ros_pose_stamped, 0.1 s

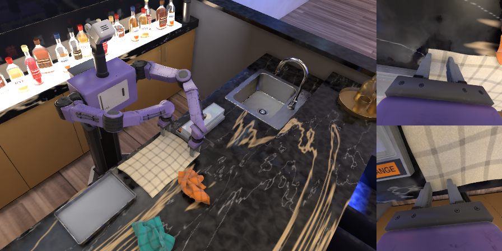R 381 159 19, -1 0 -100, 1 -100 0, 39. L 613 167 20, 0 0 -100, 0 -100 0, 39. Base. Camera 1129 -627 1261, -40 55 -73, 75 66 8
right_pose: {position: {x: 0.3815, y: 0.1593, z: 0.0190}, orientation: {x: 1.000, y: 0.004, z: -0.004, w: 0.000}}
right_gripper: {position: 0.0390}
left_pose: {position: {x: 0.6130, y: 0.1669, z: 0.0205}, orientation: {x: 1.000, y: 0.002, z: -0.001, w: 0.001}}
left_gripper: {position: 0.0391}
base: {forward: 0.0000, left: 0.0000, turn_left: 0.000}

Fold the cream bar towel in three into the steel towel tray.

right_pose: {position: {x: 0.3814, y: 0.1590, z: 0.0158}, orientation: {x: 1.000, y: 0.004, z: -0.004, w: 0.000}}
left_pose: {position: {x: 0.6132, y: 0.1672, z: 0.0162}, orientation: {x: 1.000, y: 0.003, z: -0.001, w: 0.001}}
base: {forward: -0.0001, left: 0.0000, turn_left: 0.000}
